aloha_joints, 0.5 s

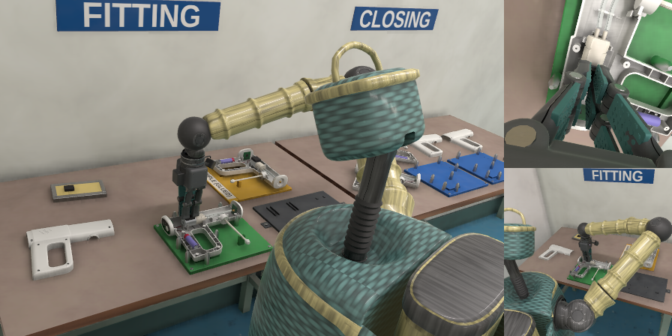R joints 129 42 57 120 -68 -73 -10, 615 -140 61, 0 0 -100, -97 24 0, 7. Torso joints 502. Camera -249 672 791, 57 -70 -44, -73 -67 12
[2.248, 0.738, 0.992, 2.099, -1.181, -1.273, -0.175, 0.06, 0.502]

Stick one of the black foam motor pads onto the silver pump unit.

[2.246, 0.741, 1.001, 2.097, -1.176, -1.285, -0.176, 0.08, 0.502]
